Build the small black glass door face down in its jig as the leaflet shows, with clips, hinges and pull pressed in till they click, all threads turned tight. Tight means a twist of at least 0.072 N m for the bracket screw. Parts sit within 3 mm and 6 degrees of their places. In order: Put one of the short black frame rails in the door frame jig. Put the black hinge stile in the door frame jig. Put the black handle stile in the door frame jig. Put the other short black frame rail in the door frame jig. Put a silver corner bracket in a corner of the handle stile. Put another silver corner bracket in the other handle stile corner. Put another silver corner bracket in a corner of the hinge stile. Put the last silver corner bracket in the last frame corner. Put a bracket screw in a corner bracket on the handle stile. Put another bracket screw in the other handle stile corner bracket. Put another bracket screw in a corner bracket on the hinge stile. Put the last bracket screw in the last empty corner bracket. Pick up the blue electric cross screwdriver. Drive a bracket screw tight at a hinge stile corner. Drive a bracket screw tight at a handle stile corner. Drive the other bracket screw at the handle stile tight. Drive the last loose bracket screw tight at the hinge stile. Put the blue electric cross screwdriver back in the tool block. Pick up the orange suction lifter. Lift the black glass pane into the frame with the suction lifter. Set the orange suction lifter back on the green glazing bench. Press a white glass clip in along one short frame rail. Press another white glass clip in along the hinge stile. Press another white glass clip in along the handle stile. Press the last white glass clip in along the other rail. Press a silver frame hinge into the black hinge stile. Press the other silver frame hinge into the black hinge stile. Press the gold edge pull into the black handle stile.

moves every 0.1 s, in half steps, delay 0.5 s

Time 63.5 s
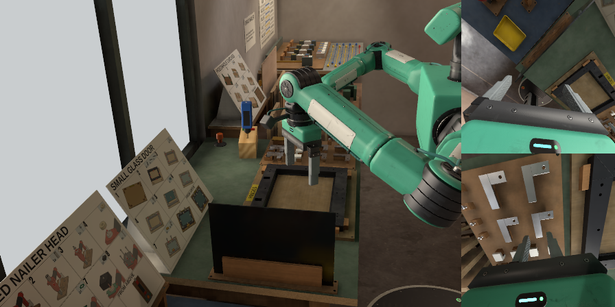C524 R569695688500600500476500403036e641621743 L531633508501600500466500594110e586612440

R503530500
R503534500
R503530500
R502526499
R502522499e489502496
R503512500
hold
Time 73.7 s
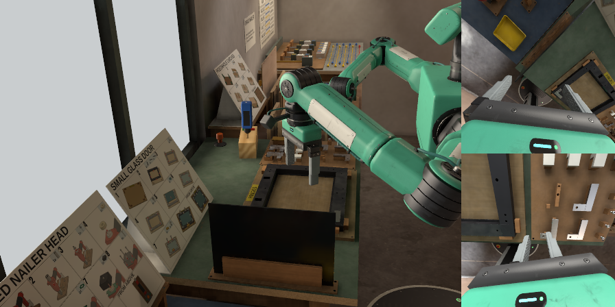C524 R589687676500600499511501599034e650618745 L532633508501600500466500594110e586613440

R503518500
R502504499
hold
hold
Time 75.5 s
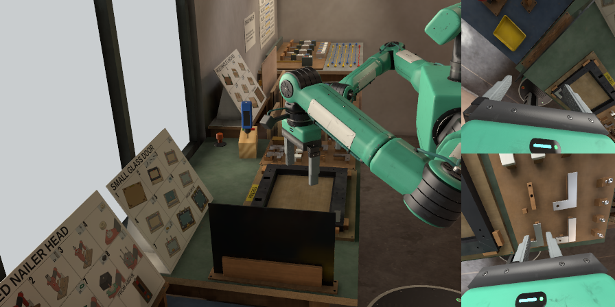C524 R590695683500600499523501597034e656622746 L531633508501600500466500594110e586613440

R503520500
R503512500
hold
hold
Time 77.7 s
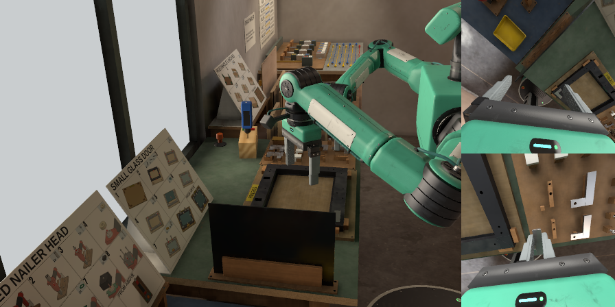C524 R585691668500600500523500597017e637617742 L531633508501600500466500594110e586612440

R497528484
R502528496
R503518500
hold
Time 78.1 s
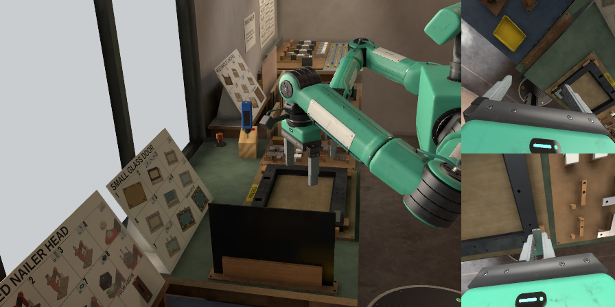C524 R579691653500600500523500597017e621615735 L531633507501600500466500594110e586612440

R501500502
hold
hold
hold
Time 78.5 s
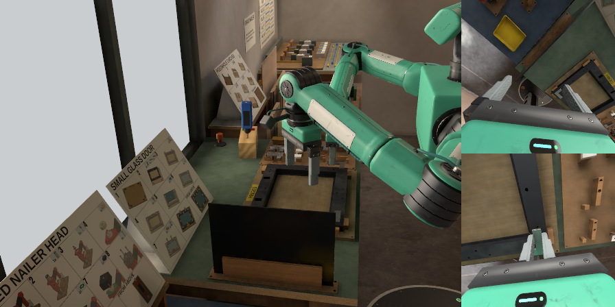C524 R578697649500600500524500597017e614618731 L531633507501600500466500594110e586612440

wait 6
R503502503
R503506503
R503510503
R501510502499498498500
R501510502
R501510502e497498500
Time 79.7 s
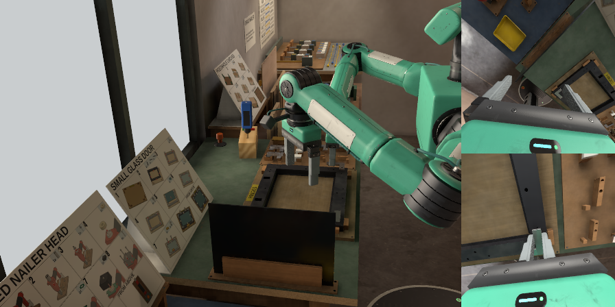C524 R578697650500600500523500597017e614618732 L531633507501600500466500594110e586612440

R501510502
R500510500
R503510500
R503508500
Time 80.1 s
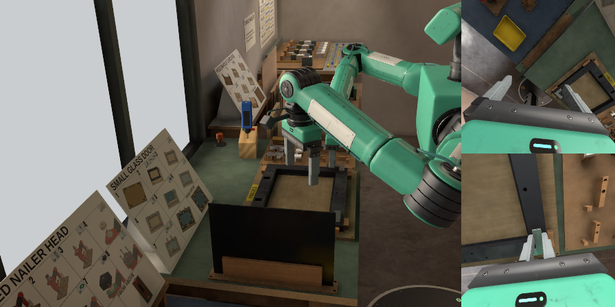C524 R578700650501600499522500597017e614619732 L531633507501600500466500594110e586612440

hold
R503498500
hold
hold
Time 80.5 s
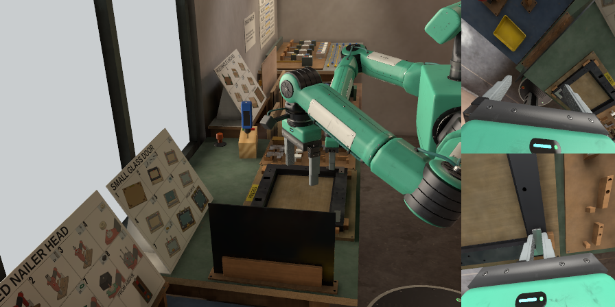C524 R578702650501600499523500597017e614620731 L531633507501600500466500594110e586612440

hold
hold
hold
R501500502500500500517
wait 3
R503498500
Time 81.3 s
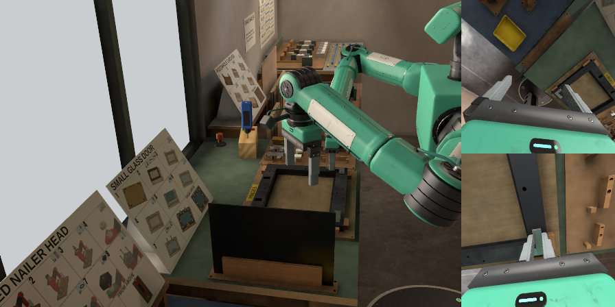C524 R578702650501600499523501597017e614620731 L531633507501600500466500594110e586612440

R503484500
R503464503
R506454513
R510456526
R517462546
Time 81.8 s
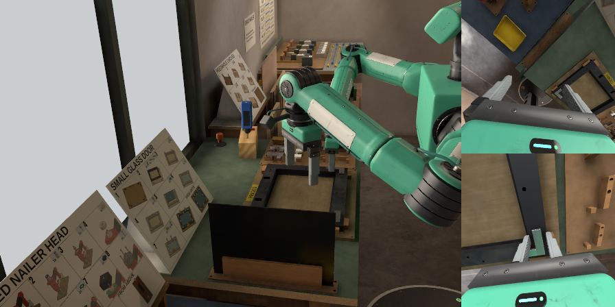C524 R578702650501600499523500597034e614620731 L531633507501600500466500594110e586612440

R524466564500502500500
R532472584e601496542
R533480598e616506541
R537484609e628514536
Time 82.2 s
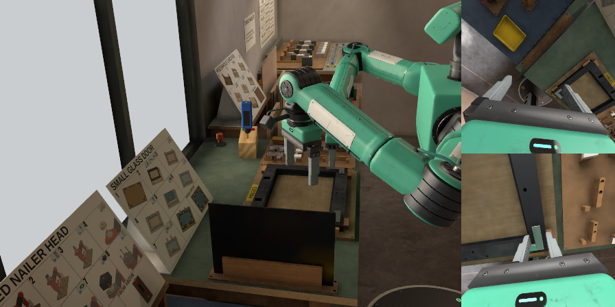C524 R578695652501600499523500597034e618616734 L531633507501600500466500594110e586612440

R538486610
R539488607501500502500
R536492604
R531498590503502500500
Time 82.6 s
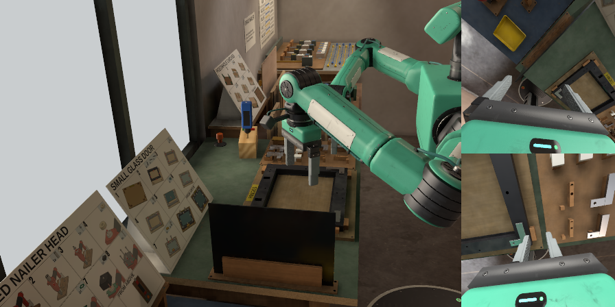C524 R583689666500600499523501597034e639616742 L531633507501600500466500594110e586612440

R524506572
R515518548
R509526529
R506530513
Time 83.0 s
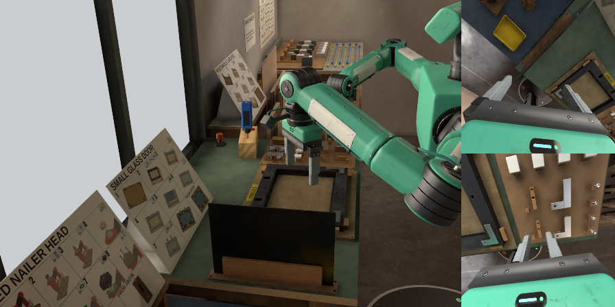C524 R590687686500600499523501597034e660620746 L532633508501600500466500594110e586612440

R502532506
R503524500
hold
hold
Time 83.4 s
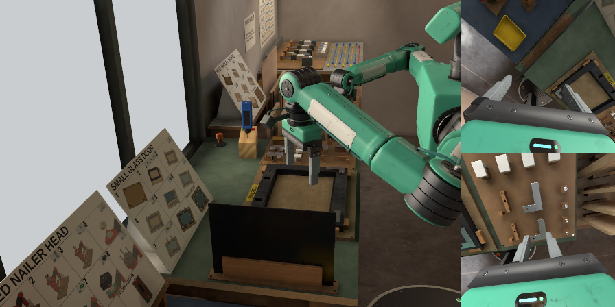C524 R596689702500600500524501597034e677625746 L531633508501600500466500594110e586612440

R502498499
hold
hold
hold
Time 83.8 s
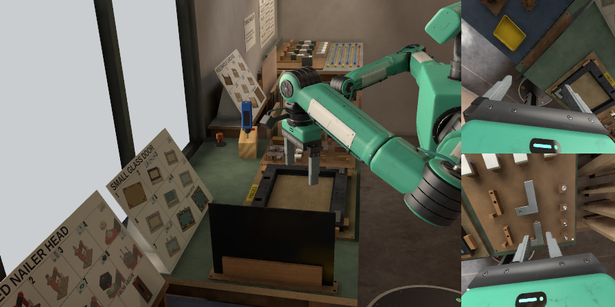C524 R596695704500600500524500597034e677626746 L531633508501600500466500594110e586612440

R502498499
hold
hold
hold
R502500499
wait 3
R502514499499498498500
R502530499
R502536499
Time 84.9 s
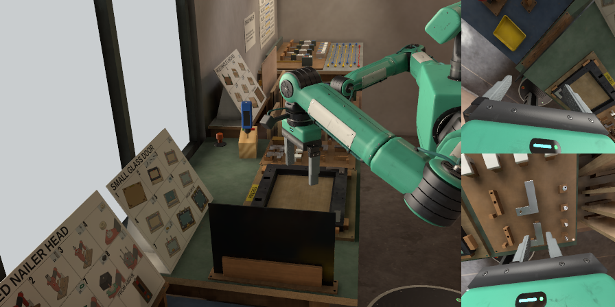C524 R596695703500600500524500597034e677626746 L531633508501600500466500594110e586612440

R500530500500500500500
R500526500
R503522500
R503512500
hold
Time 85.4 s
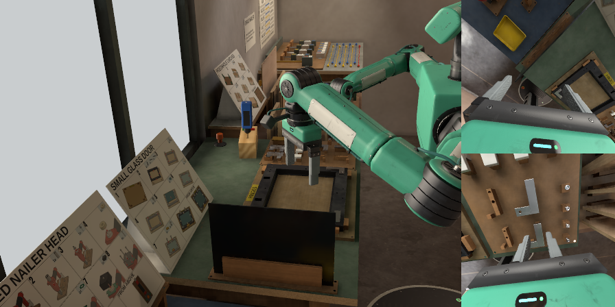C524 R596698703501600499523500597034e676626746 L531633508501600500466500594110e586612440

hold
R502500499500500500466
hold
hold
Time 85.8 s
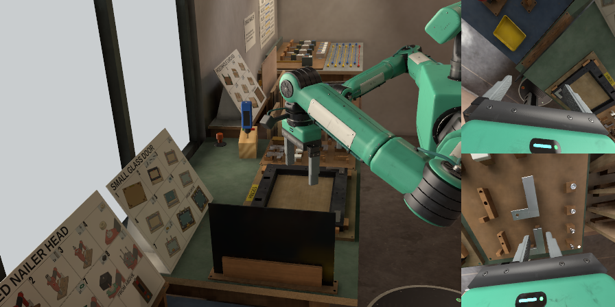C524 R596705703501600499523500597034e675627746 L531633508501600500466500594110e586612440

hold
R502498499
hold
hold
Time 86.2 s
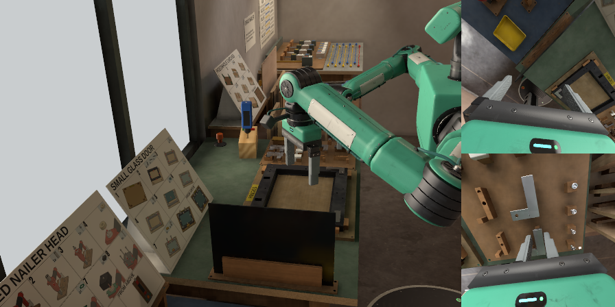C524 R596705703501600499523500597017e675627746 L531633508501600500466500594110e586612440

R500476497500496500500
R499456496500490500500
R488450489500482500500e486486499
R476456481500476500500e466478501
R454464469500468500500
R436472458500462500500
R419480444500452500500
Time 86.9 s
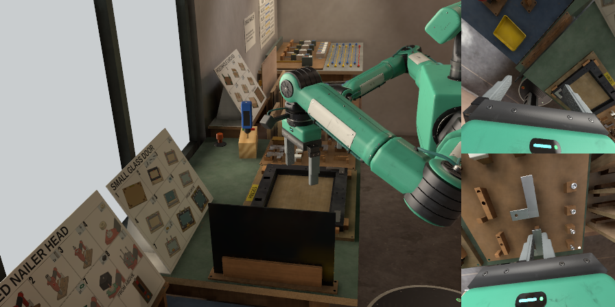C524 R596702703501600499521500598017e675627746 L531633508501600500466500594110e586612440

R408486435500446500500
R402490431500444500500
R402490431500444503500
R402492431500444503500e378480455
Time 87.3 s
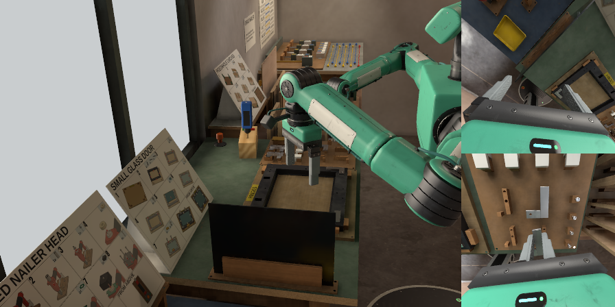C524 R590694700501600500506500600017e668623747 L532633508501600500466500594110e586612440

R404490433500444503500e387482450
R402492434498444501500e393490445
R401492433498442501500e399496440
R401492433498442501500
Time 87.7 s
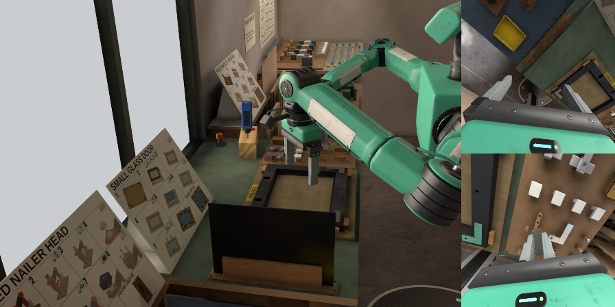C524 R568692685502600500464501593017e635617741 L531633508501600500466500594110e586612440

R405492434500444503500
R417498442500452503500
R429506453500460503500
R450516467498468501500
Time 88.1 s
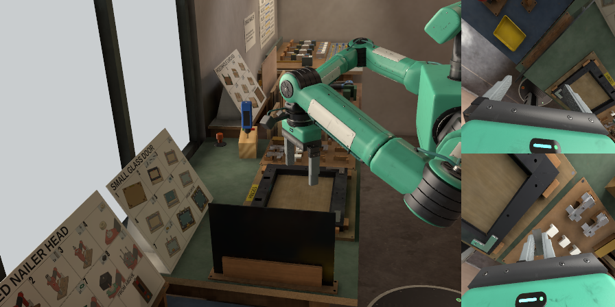C524 R547690671501600500429501571017e612614730 L531633507501600500466500594110e586612440

R470524481498476501500
R486530493498484501500
R494530500
R500520503501498502500
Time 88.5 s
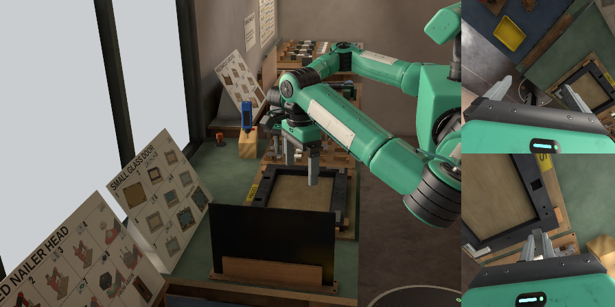C524 R528690658501600500408500539017e596615716 L531633507501600500466500594110e586612440

hold
hold
hold
hold
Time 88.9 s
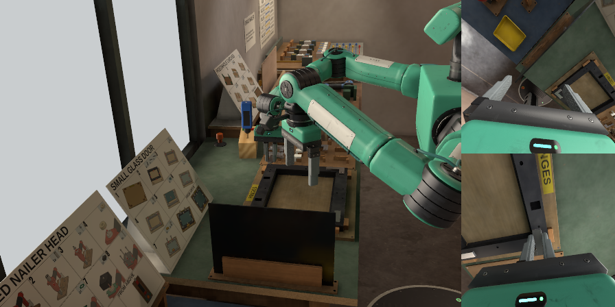C524 R522695654500600499403501524017e591619712 L531633507501600500466500594110e586612440

hold
hold
R503498503
hold
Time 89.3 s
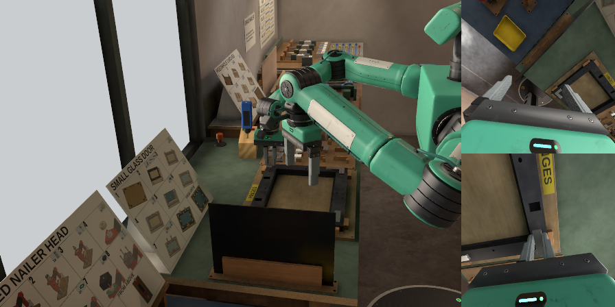C524 R521697654500600500403500524017e591620712 L531633507501600500466500594110e586612440

hold
R504498502
hold
hold
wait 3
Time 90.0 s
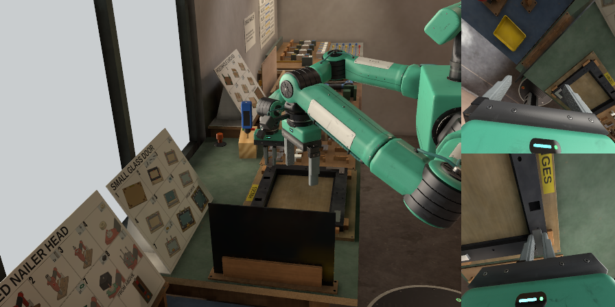C524 R522697654500600500403500524017e591620712 L531633507501600500466500594110e586612440

R501500502
R501506502500498500500
R500510503
R501510504499500498500
R501510504
R503510503
R501510502
R501508502
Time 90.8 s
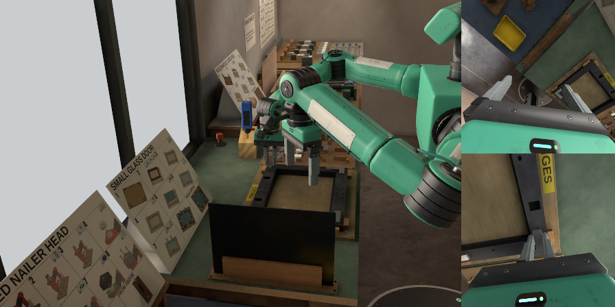C524 R522698655500600500403500523017e591620712 L531633507501600500466500594110e586612440

R501510502
R501510502
R503508500
R503504500
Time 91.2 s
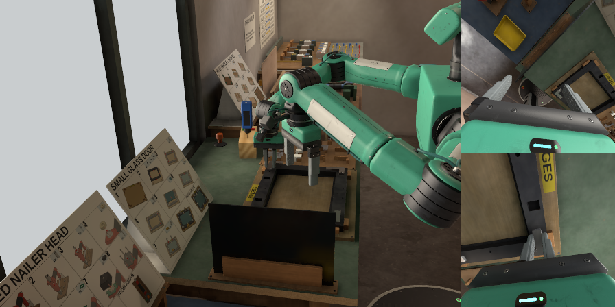C524 R521701655501600500403501523017e591622712 L531633507501600500466500594110e586612440

hold
R504502502500500500500
hold
R504502502500500500517
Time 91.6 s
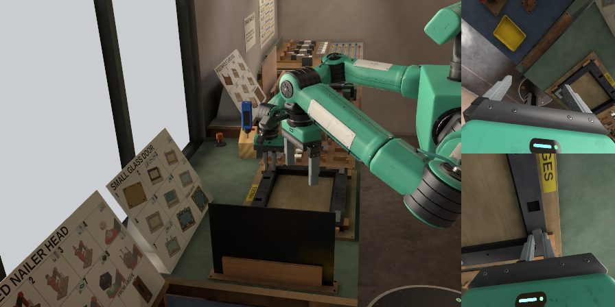C524 R521703655501600500403501523017e591623712 L531633507501600500466500594110e586612440

hold
hold
R501500502
R501494502500498500500e495494494
R504474502500494500500e499486498
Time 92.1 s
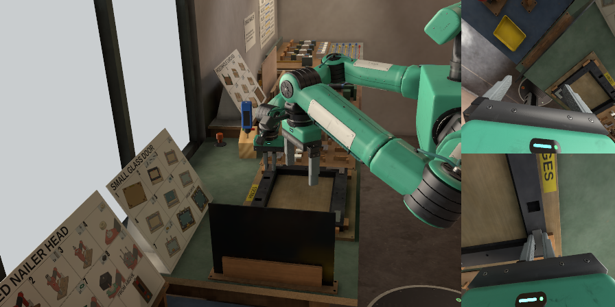C524 R521703655501600500403501523017e591623712 L531633507501600500466500594110e586612440

R508456506500486500500e509476508
R517450517500478500500
R531456532500468500500
R545460548500458500500
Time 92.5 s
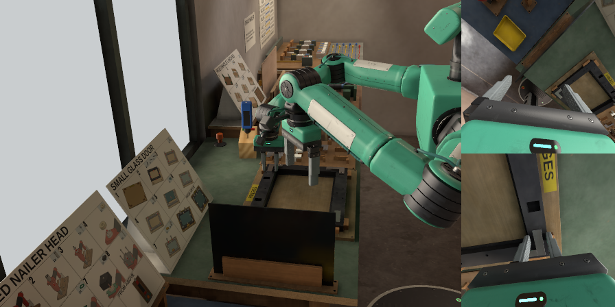C524 R521703655501600500403501523034e591623712 L531633507501600500466500594110e586612440

R564472566500450500500
R574480578500442500500
R584484586500436500500
R586488589499434498500e595498563
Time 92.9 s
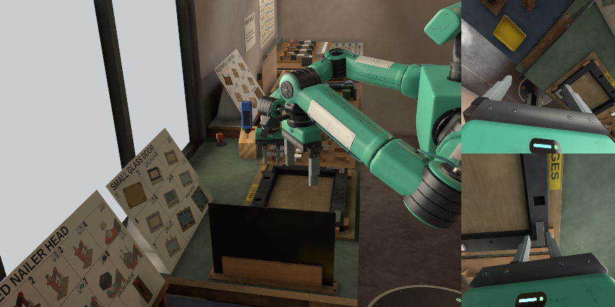C524 R524694658501600500400501507034e595618715 L531633507501600500466500594110e586612440

R588488591500434497500
R586488589502434499500
R585490588500434500500
R585490588500434500500
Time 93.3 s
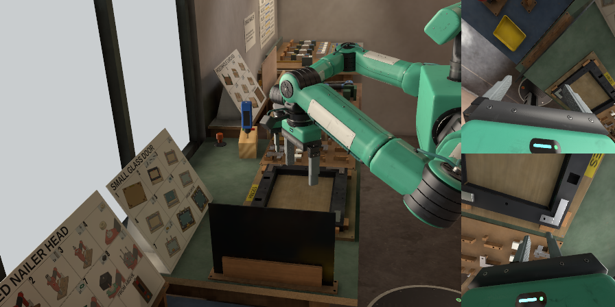C524 R537690671500600500404500472034e606616726 L531633507501600500466500594110e586612440

R580494584502438499500
R568502571502448499500
R553512554500458497500
R536522535502466499500
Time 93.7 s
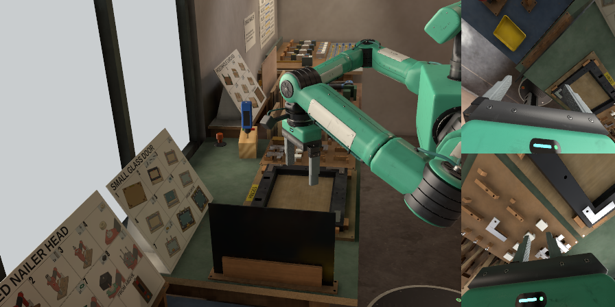C524 R557687692500600500432500426034e635617741 L531633507501600500466500594110e586612440

R520528520502476499500
R509534508500488500500e503504500
R504532502500496500500e494502500
R502518499e494500500
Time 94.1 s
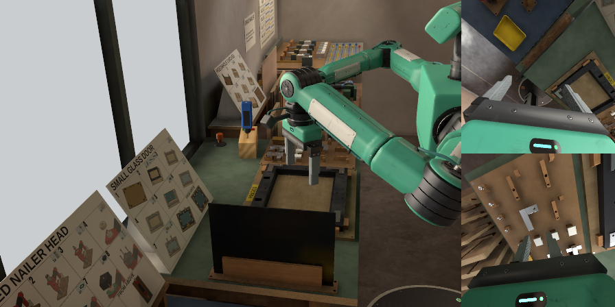C524 R571688707500600500465500406034e655621746 L532633508501600500466500594110e586612440

hold
R500498500500500500500
hold
R502498499
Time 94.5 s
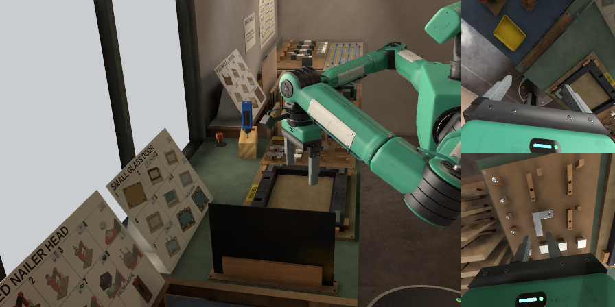C524 R574694709500600500476500403034e658623746 L531633508501600500466500594110e586612440

hold
hold
R502498499
R502498496
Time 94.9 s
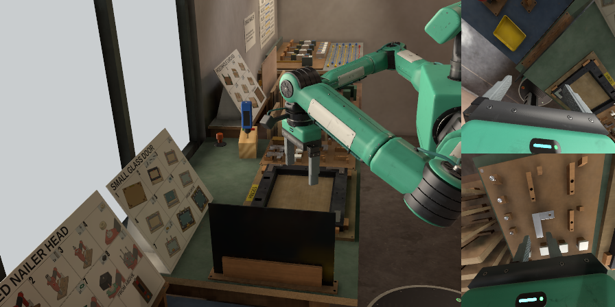C524 R574695709500600500477500403034e658623746 L531633508501600500466500594110e586612440

hold
R502498499
hold
hold
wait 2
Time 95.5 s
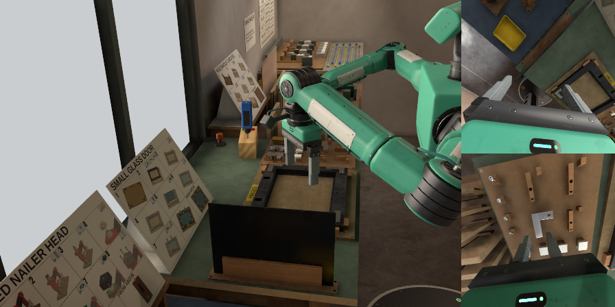C524 R574695709500600500477500403034e657623746 L531633508501600500466500594110e586612440

hold
R503514500
R503530500
R503536500
R501530502
R500526500
R502522499
R502512499
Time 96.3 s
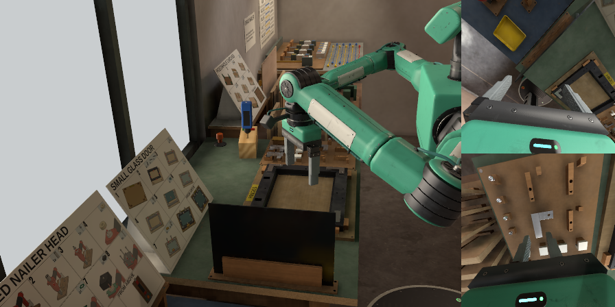C524 R574697709500600500477500403034e657623746 L531633508501600500466500594110e586612440

hold
hold
R503498500501500502466
hold
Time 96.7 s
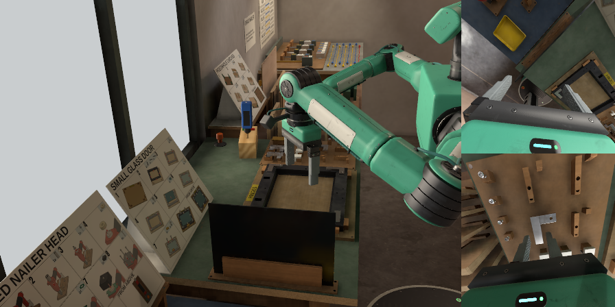C524 R574704709501600500477500403034e656625746 L531633508501600500466500594110e586612440

hold
hold
hold
hold
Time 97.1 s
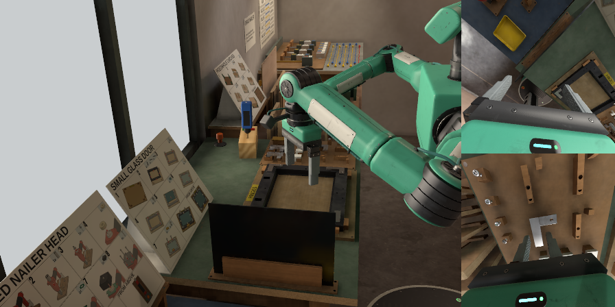C524 R574705709500600500477500403030e656625746 L531633508501600500466500594110e586612440

hold
hold
R501498502
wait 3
R502478499498504501500
R499458496498510501500
R494450484500520500500
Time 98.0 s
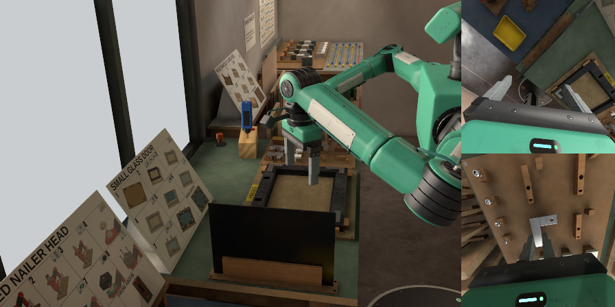C524 R574705709500600501477501403017e656625746 L531633508501600500466500594110e586612440

R489458470500530497500
R478466448499540498500e450478491
R468474427500548500500e430478487
R460480410500558500500e415482482
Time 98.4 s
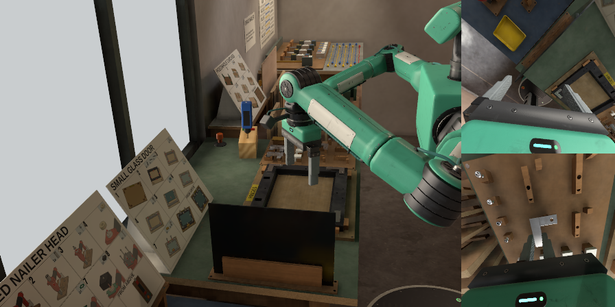C524 R574701709499600500473500404017e657624746 L531633508501600500466500594110e586612440

R455488398498564501500e402488474
R453494392498566501500e395486465
R453494392498568501500
R454494394498568501500
